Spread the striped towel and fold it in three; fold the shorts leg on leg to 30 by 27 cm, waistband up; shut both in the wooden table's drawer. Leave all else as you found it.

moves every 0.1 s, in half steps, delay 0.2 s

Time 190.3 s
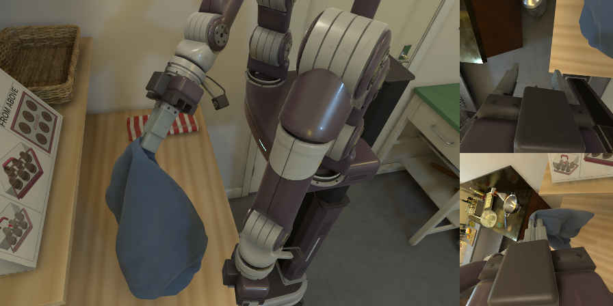C546 R472598342461558429439541568004e525531437 L516664302486597480492519598070e538543334

R500516516504500498500 L502498504500498500500
R498528524504502498500 L502498506502498500500
R496538532506504498500 L500498506502498500500
R494546540508504496500 L500498506502496500500
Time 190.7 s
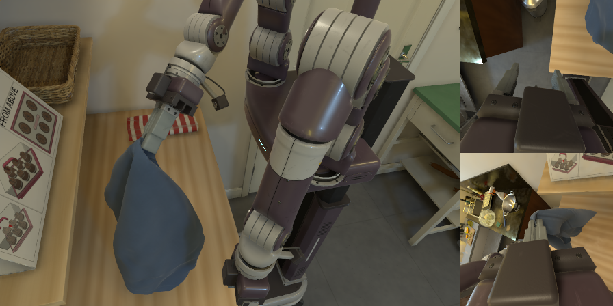C546 R472600344461560430439540569004e525531437 L516664302486597480491519598070e538543334

R492554544510504496500 L500498508504496500500
R492556546512504496500 L500498508504496500500
R490556548512504496500 L500498510504496500500
R490556548512504496500 L500498510
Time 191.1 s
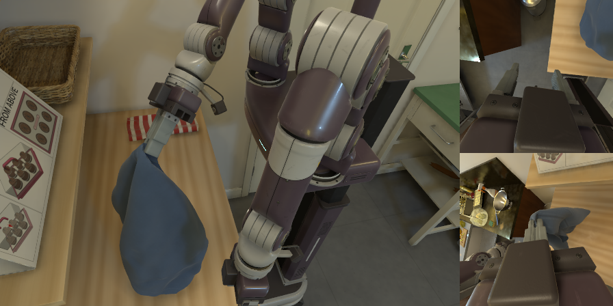C546 R471610350460565435442537573004e524532437 L516664303487598482489517598070e538543334

R492556550510504496500 L500498512502498500500
R492554552510504496500 L498498512502496498500
R492554550512504496500e492522506 L498496514504496498500e494500498
R490552550512504494500 L498498512504496498500
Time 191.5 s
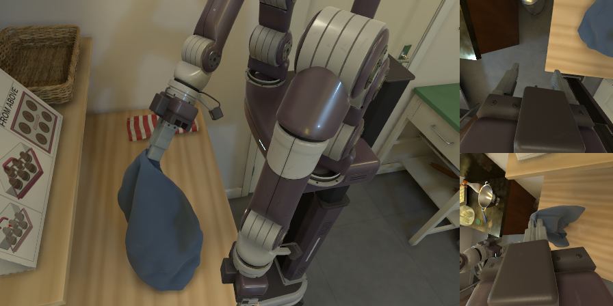C546 R470622360461572442446533577004e522535437 L516664304488598484487515598070e538543335

R490552552512504496500 L498498514502496500500
R490550554510504496500 L498498514502496500500
R492550554510504496500 L498498516
R492548556510506496500 L498498518502498500500
